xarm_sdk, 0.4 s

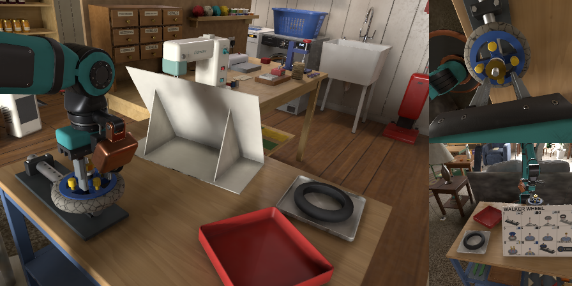R 395 216 122, 0 0 -100, 92 39 -1, 44. Camera 337 -352 488, 45 77 -45, 88 -47 7
arm.set_servo_cartesian([394.8, 216.2, 122.1, -179.7, 0.0, 112.9])
arm.set_gripper_position(341)

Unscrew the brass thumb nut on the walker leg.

arm.set_servo_cartesian([394.8, 216.0, 140.2, -179.8, 0.0, 112.9])
